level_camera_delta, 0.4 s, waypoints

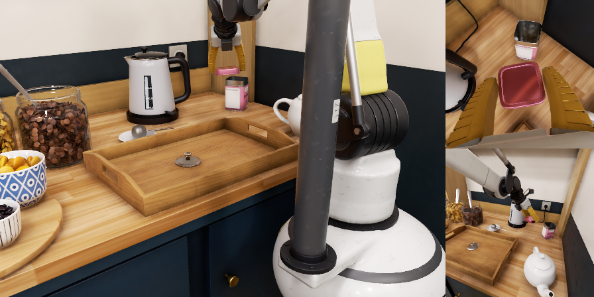R 12 244 1327, 3 80 60, 100 -6 4, 79. Camera 421, 0 37 93, 100 1 0

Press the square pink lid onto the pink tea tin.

R525514621497536496491
